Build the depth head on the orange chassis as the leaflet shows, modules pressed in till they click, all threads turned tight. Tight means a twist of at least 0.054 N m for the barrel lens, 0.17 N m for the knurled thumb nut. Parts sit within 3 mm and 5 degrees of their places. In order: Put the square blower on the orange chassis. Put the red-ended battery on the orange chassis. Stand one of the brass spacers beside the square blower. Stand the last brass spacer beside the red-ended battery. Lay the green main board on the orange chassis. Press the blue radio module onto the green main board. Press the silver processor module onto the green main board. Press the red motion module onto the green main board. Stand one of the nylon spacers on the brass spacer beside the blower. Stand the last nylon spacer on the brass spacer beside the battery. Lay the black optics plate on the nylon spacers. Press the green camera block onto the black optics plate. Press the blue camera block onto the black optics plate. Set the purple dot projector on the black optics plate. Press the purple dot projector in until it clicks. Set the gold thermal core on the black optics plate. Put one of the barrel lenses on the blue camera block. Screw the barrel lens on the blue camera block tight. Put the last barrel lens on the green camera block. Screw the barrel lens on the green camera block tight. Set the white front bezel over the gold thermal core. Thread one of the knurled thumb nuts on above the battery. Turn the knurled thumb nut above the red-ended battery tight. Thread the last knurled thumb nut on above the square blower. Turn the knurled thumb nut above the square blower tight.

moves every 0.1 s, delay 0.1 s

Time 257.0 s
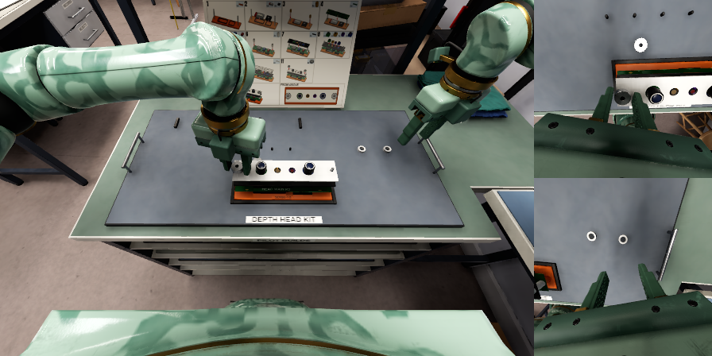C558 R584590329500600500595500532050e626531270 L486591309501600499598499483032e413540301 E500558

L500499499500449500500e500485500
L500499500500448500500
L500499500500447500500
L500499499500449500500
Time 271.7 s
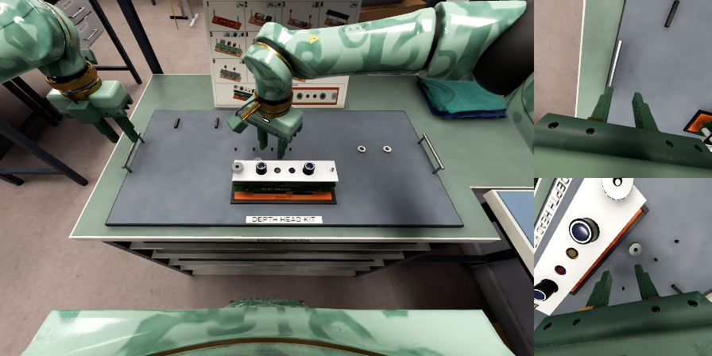C558 R502600327501600500415501553039e569529305 L420589329501600500600499506034e376542272 E500558

R486509500500488500500
R493504499501494500500
hold
R500499500500500501500
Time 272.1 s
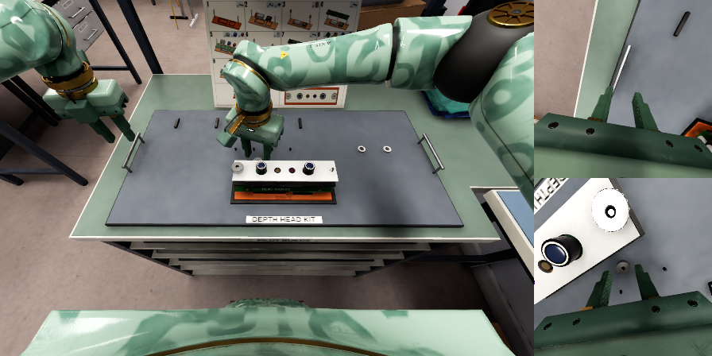C558 R495605327501600500406501534039e561531306 L418590330500600500599500513034e375542272 E500558

hold
L500499499
R500500499
hold
hold
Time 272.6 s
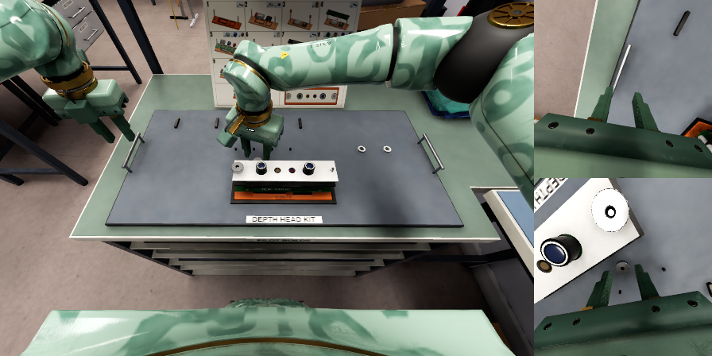C558 R494605327500600500406500534039e561531306 L418590330500600500599500512034e375542272 E500558

R501500499
hold
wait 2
R500506499
R500512499
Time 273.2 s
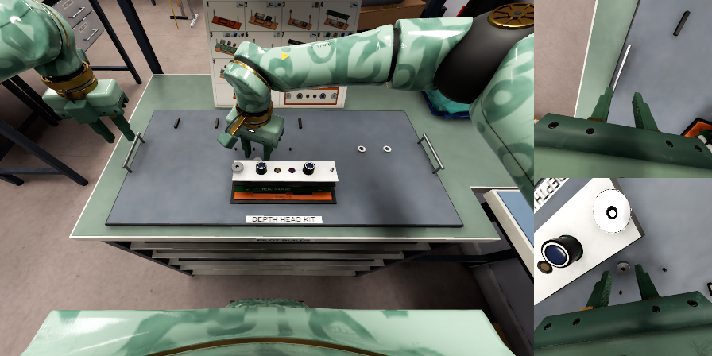C558 R495605327500600500406500534039e561531306 L418590330500600500599500512034e375542271 E500558

R500513500
R500511500
R500506499
hold
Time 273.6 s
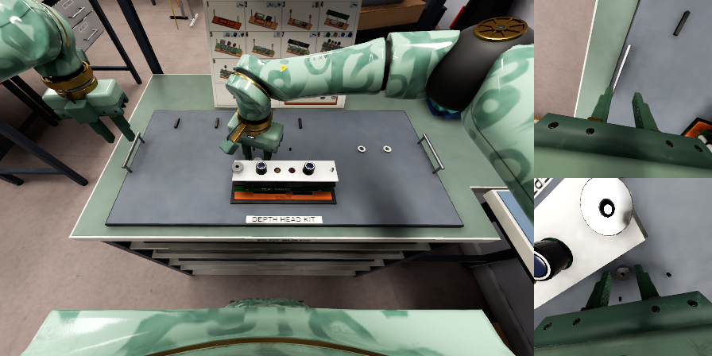C558 R495610327500600500406500534039e561535306 L418590330500600500599500512034e375542271 E500558

hold
R500499500500500499461
hold
hold
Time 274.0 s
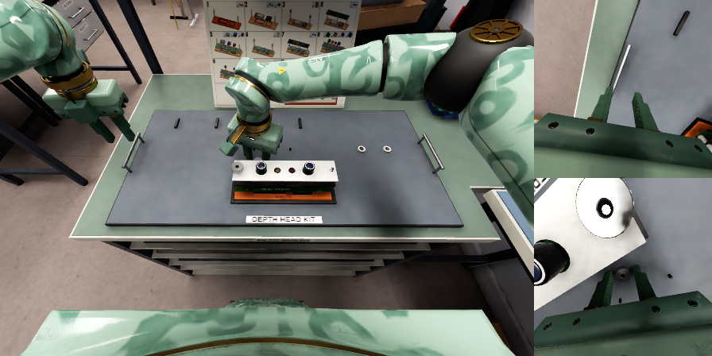C558 R495611327501600500406501534034e560535306 L418590330500600500599500512034e375542271 E500558

R500500499
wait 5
R501499500
hold
R500499500
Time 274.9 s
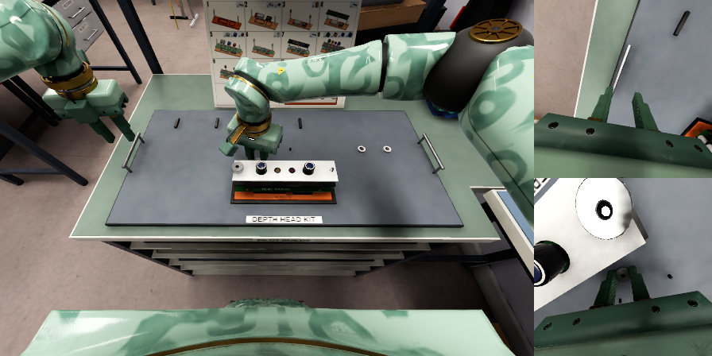C558 R495611327501600500406501534023e560535306 L418590330500600500599500512034e375542271 E500558

hold
hold
R502485499500499501500
R505468497500498501500
R514456493500493500500
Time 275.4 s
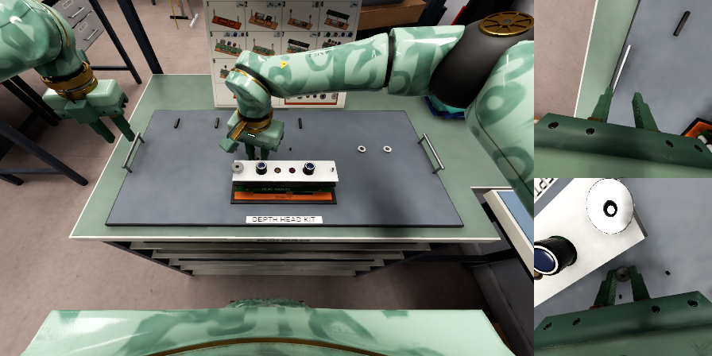C558 R495606327500600500406500533023e561533306 L418590330500600500599500512034e375542271 E500558

R523449489499487500500
R531450485499483500500
R536457483499480499500
R542473480499477499500
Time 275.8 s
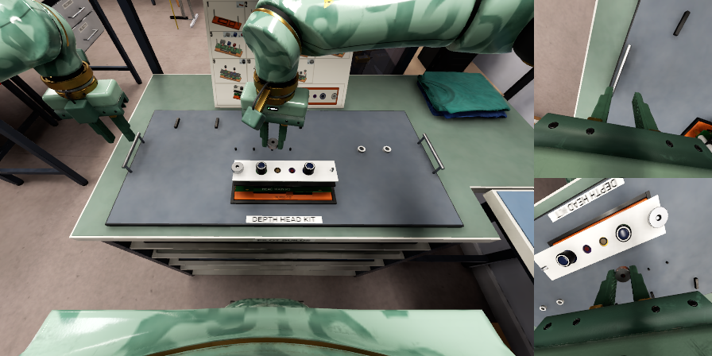C558 R504588323500600501401500517023e573519303 L418590330500600500599500512034e375542271 E500558

R548489478500474500500
R550498478500473500500
R547500479499474499500
R537500483499479499500
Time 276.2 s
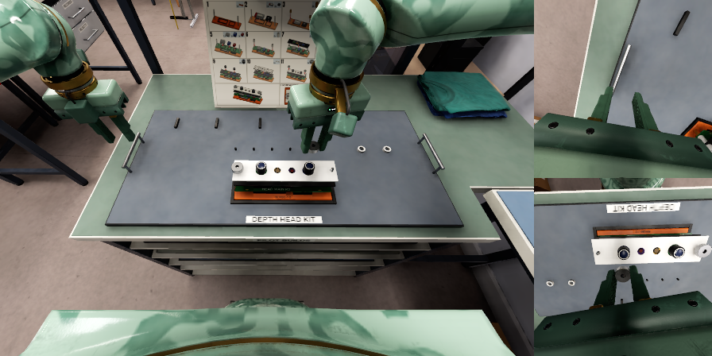C558 R526581314499600501403499475023e592513296 L418590330500600500599500512034e375542271 E500558

R527501487499485499500
R515505493499492499500
R505508498
hold
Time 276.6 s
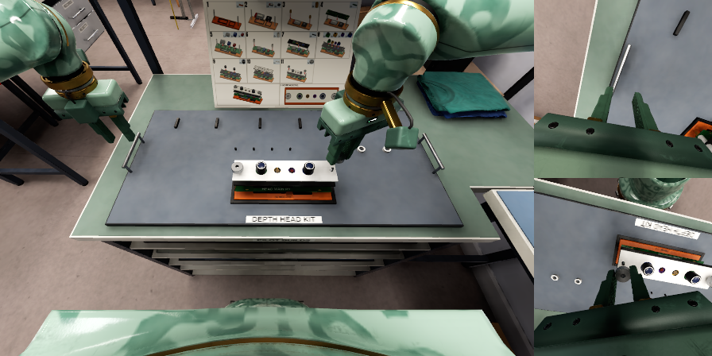C558 R535582309500600500409500458023e603513289 L418590330500600500599500512034e375542272 E500558

hold
R500500499
hold
hold
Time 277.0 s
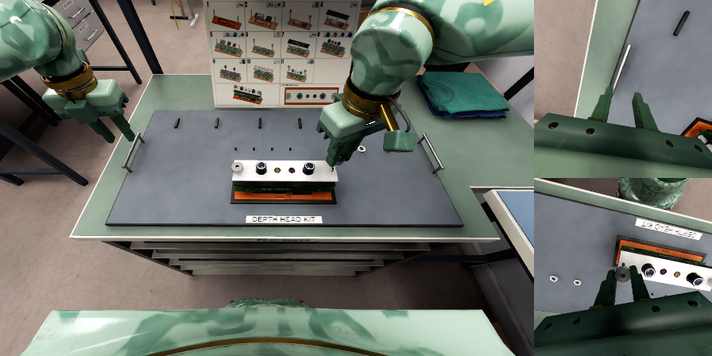C558 R535583309500600500409500458023e603514290 L418590330500600500599500512034e375542272 E500558

hold
R500505500
R499511500
R499512500
R500508499
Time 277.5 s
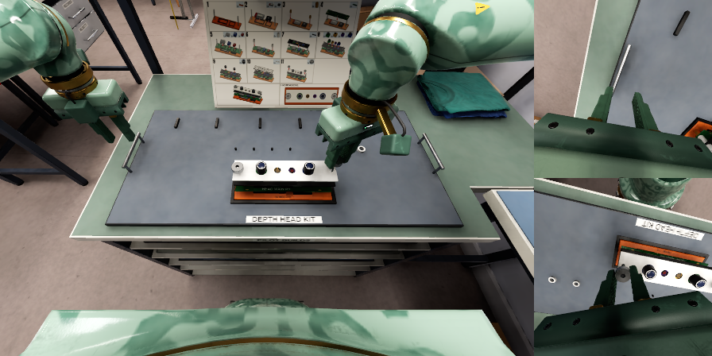C558 R535585309500600500409500458023e603515290 L418590330500600500599500512034e375542272 E500558

R500506499
R500505499
R500505500
R500505500
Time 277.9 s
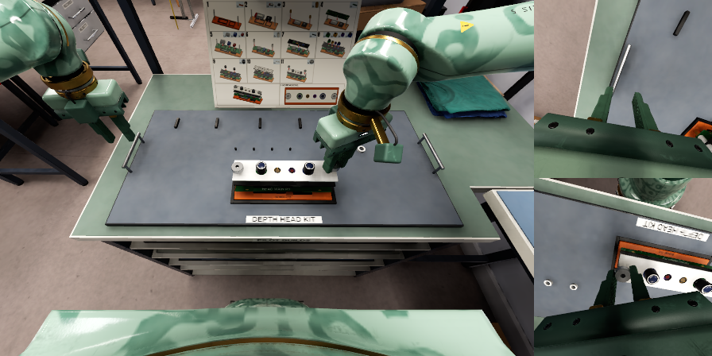C558 R535589309500600500409500458023e603517291 L418590330500600500599500512034e375542272 E500558

hold
hold
R500500499500500500508
hold
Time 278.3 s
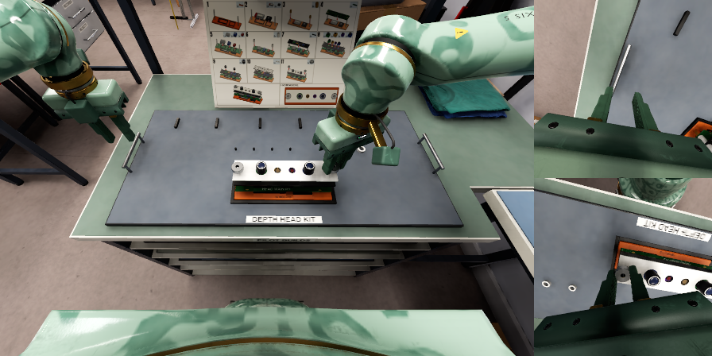C558 R535591309500600500409500458022e603518291 L418590330500600500599500512034e375542272 E500558

R500500499500502500500
R500500499500511500500
R500500499500522500500
R500500499500535500500
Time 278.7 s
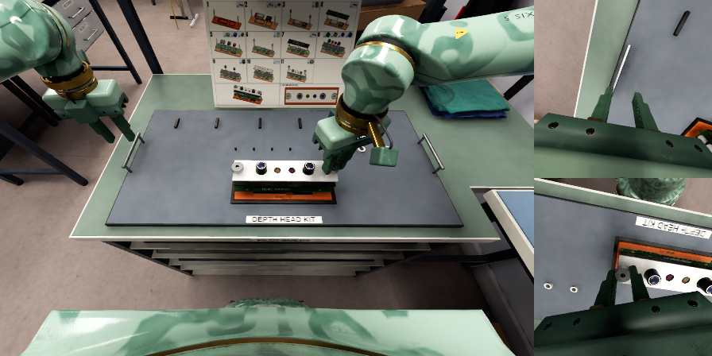C558 R535591309500600500408500461023e603518291 L418590330500600500599500512034e375542271 E500558

R500501499500546500500
R500501499500551500500
R500501499500551500500
R500501499500552500500
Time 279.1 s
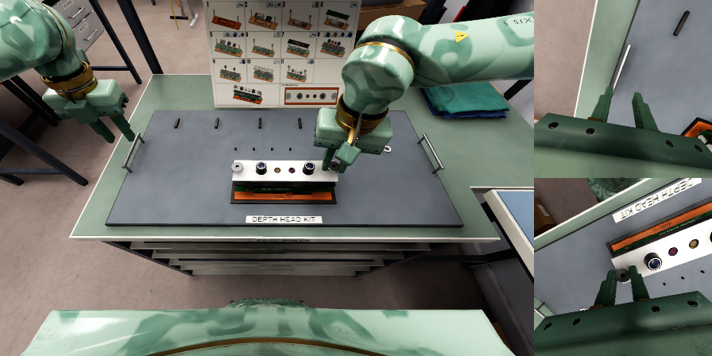C558 R535591309500600500403500526023e604521292 L418590330500600500599500512034e375542272 E500558

R499501499500552500500
R499501499500552500500
R499501499500551500500
R499501499500552500500
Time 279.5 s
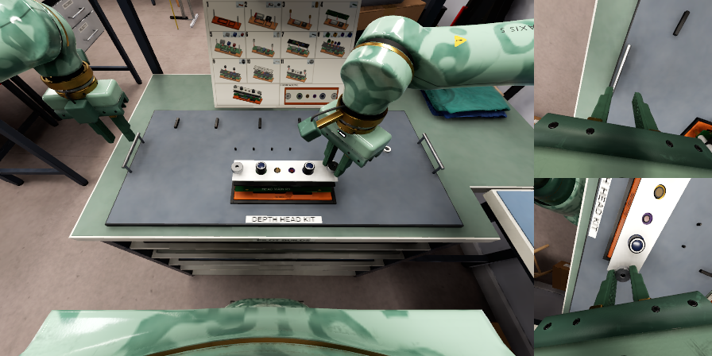C558 R535591309501600500442500581023e604524292 L418590330500600500599500512034e375542272 E500558

R499501500500551501500
R499501500500552501500
R499501500500552500500
R499501500500552500500
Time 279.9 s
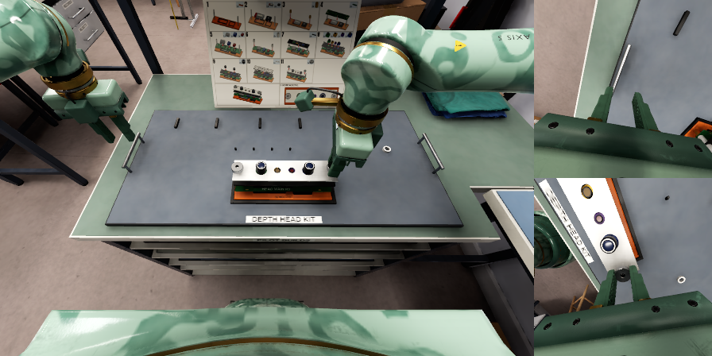C558 R535591309500600500525500597023e605529292 L418590330500600500599500512034e375542272 E500558

R499501500501551500500e501516501
R499501500501551500500
R499501500500552500500
R499501500500552500500
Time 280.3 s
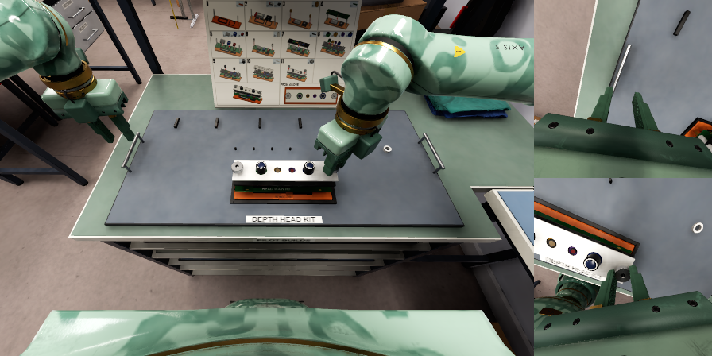C558 R535590309501600500586499551023e605534292 L418589330500600500599500512034e375542271 E500558

R500501500500551500500
R500501500500551500500
R500501500500551500500
R500501500500552500500
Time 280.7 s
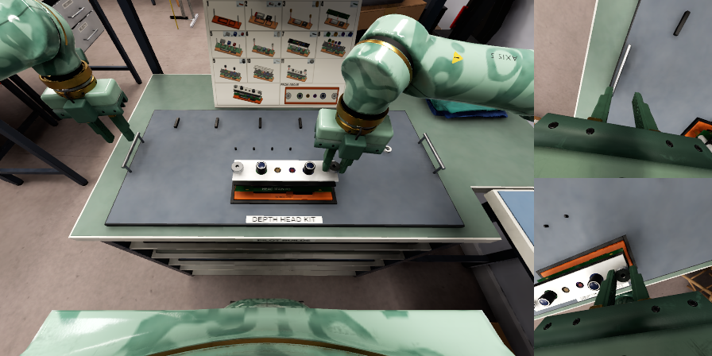C558 R535590309501600500599499486023e605539292 L418589330500600500599500512034e375542271 E500558

R500501500500552500500
R500501500500551500500
R500501500500552500500
R500501500500552500500
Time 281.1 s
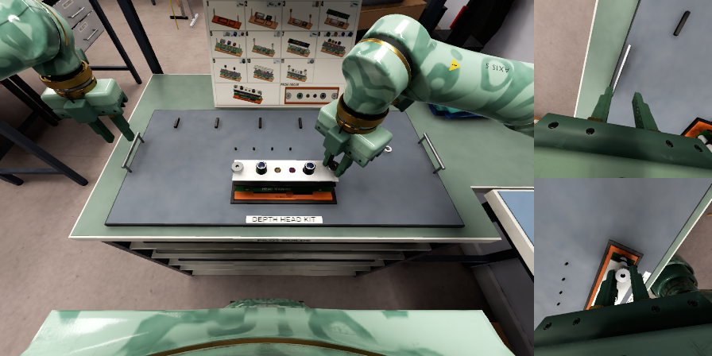C558 R535590309500600500552500415023e604545292 L418589330500600500599500512034e375542271 E500558

R500501500500552500500
R500501500500552500500
R500501500500550500500
R500501500500541500500
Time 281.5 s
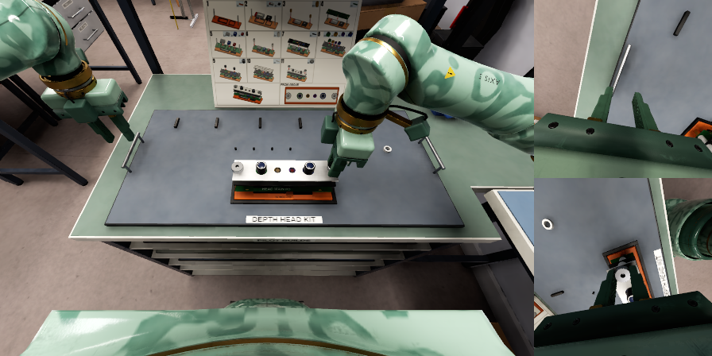C558 R535590309500600500477500403023e603551292 L418589330500600500599500512034e375542271 E500558

R500501500500529500500
R500501499500516500500
hold
hold
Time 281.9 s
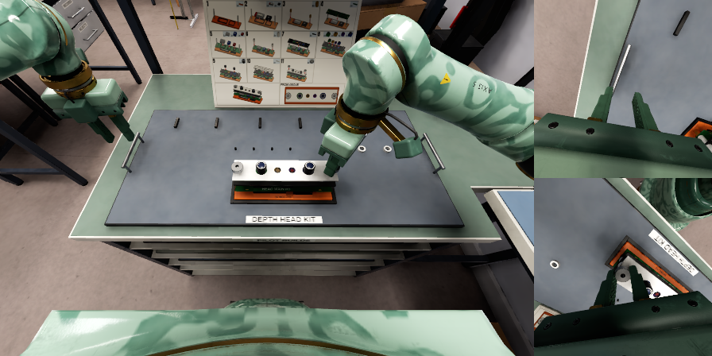C558 R535590309500600500436501423023e602554292 L418589330500600500599500512034e375542271 E500558

R500499499500500500500
hold
hold
hold
R500499499500500500500
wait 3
R500499499500498500510
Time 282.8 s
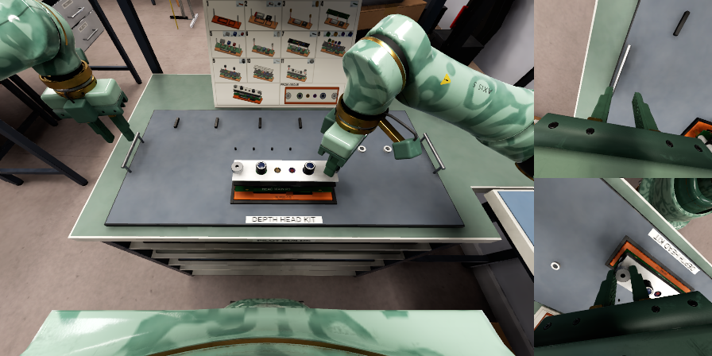C558 R535590309500600500435501424023e602554292 L418589330500600500599500512034e375542271 E500558

R500500499500488500509
R500501500500477500500
R500501500500464500500
R500500500500454500500
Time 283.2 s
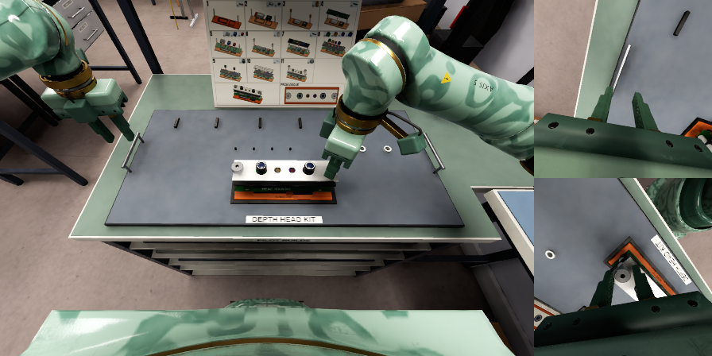C558 R535591309501600500456500410032e602553292 L418589330500600500599500512034e375542271 E500558

R500499500500449500500
R500499500500448500500
R500499499500448500500
R500499499500448500500
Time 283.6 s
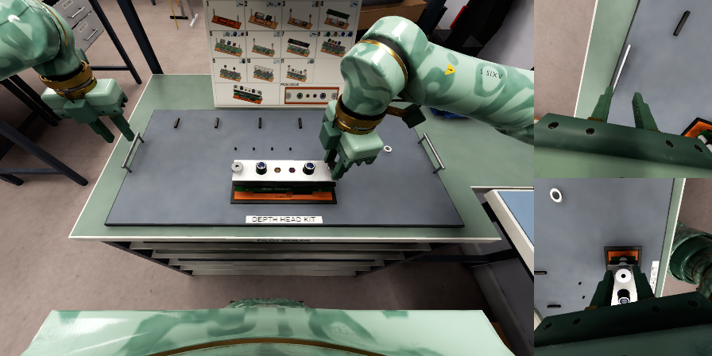C558 R535591309501600500530500405032e604547292 L418589330500600500599500512034e375542271 E500558

R501499500500448501500
R501499500500448501500
R500500499500448500500
R500500499500448500500
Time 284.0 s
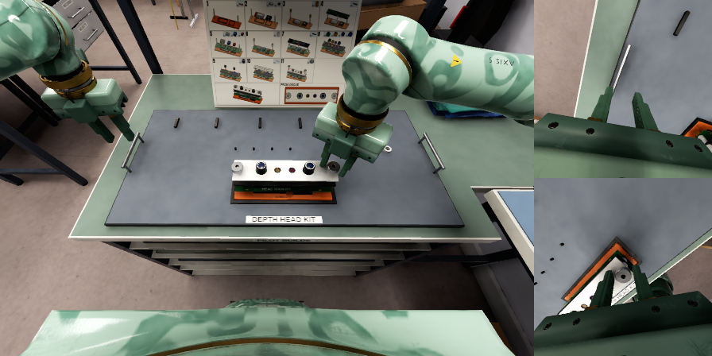C558 R535591309500600500589500454032e605541292 L418589330500600500599500512034e375542271 E500558

R500499500500448500500
R500499500500448500500
R500499500500449500500
R500499500500448501500
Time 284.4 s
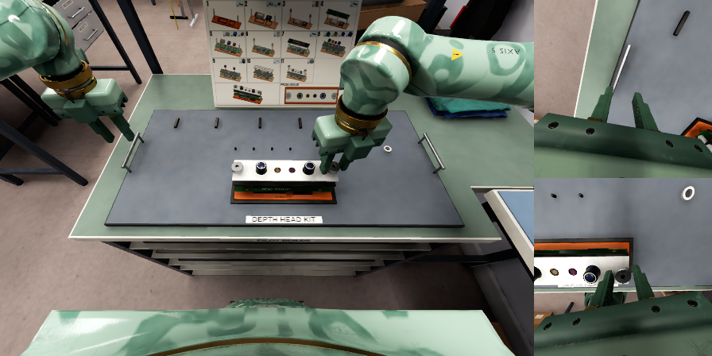C558 R535591309501600500595499531032e605535292 L418589330500600500599500512034e375542271 E500558

R500499499500449501500
R500499499500448500500
R500499500500448500500
R500500500500448500500
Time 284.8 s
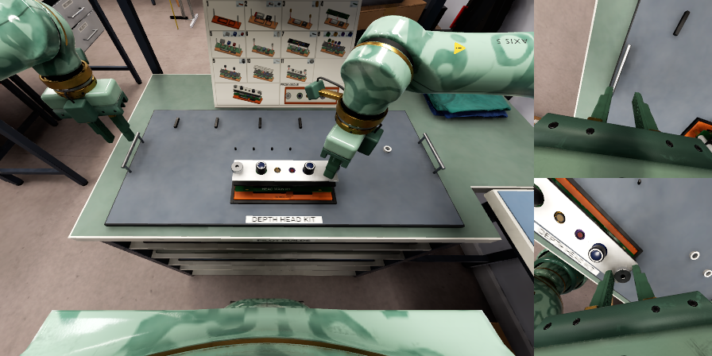C558 R535591309501600500546500589032e605530292 L418589330500600500599500512034e375542271 E500558

R500500499500448500500
R500499499500448500500
R500499499500448500500
R500499500500448501500
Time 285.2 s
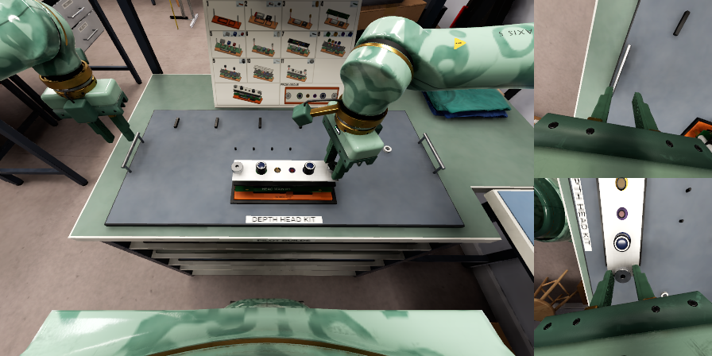C558 R535591309501600500470500595032e604526292 L418589330500600500599500512034e375542271 E500558

R501500500500448500500
R501500500500448500500
R500499499500448500500
R500499499500450500500
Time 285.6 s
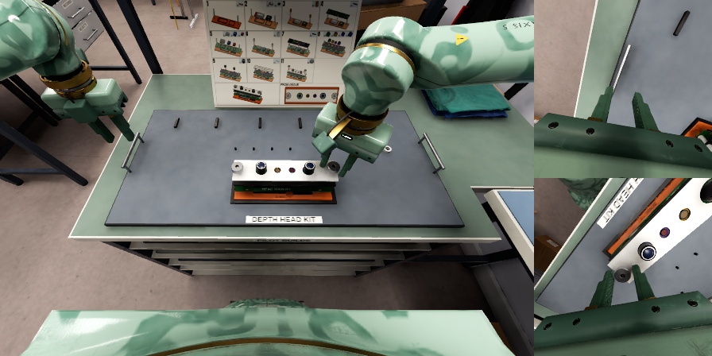C558 R535591309500600500411500546032e604522292 L418589330500600500599500512034e375542271 E500558

R500499500500459500500
R500500500500473500489
R500499499500495500500
R500499499500517500500
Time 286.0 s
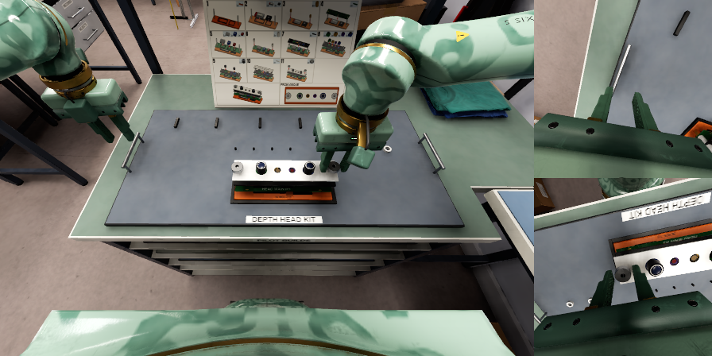C558 R535591309500600500400500495023e603519291 L418589330500600500599500512034e375542271 E500558

R500499499500536500500
R500499499500548500500
R500499499500552500497
R500499499499552500500
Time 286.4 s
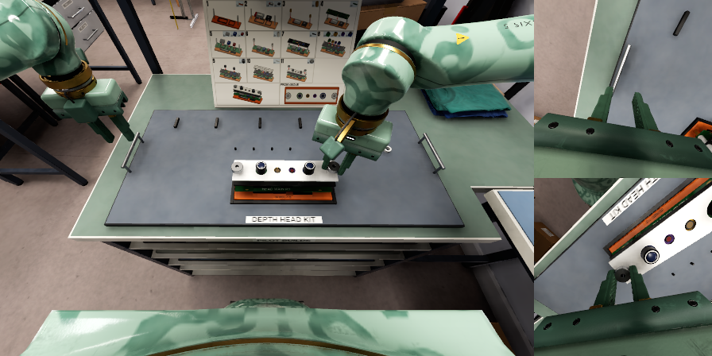C558 R535591309500600500413500550023e604521291 L418589330500600500599500512034e375542271 E500558

R499499500500552500500
R499499500500553500500
R499500499500552500500
R499500500500552500500
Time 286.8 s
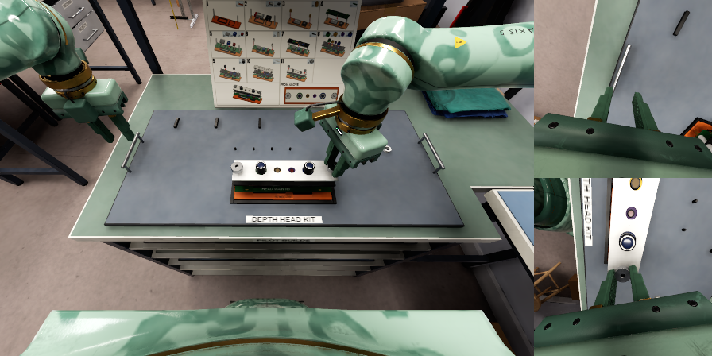C558 R535591309501600500474500597023e604525292 L418589330500600500599500512034e375542271 E500558

R499500500500552500500
R499500500500552500500
R499500500501551500500
R499500500501552500500
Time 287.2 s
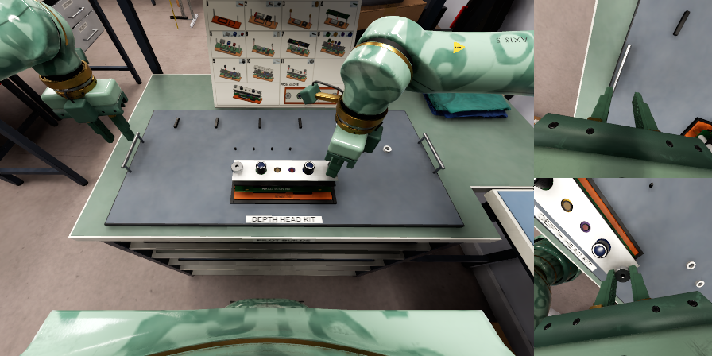C558 R535591309501600500550500587023e605529292 L418589330500600500599500512034e375542271 E500558

R499500500500552500500
R499500500500552500500
R499500501501552500500
R499500501501552500500
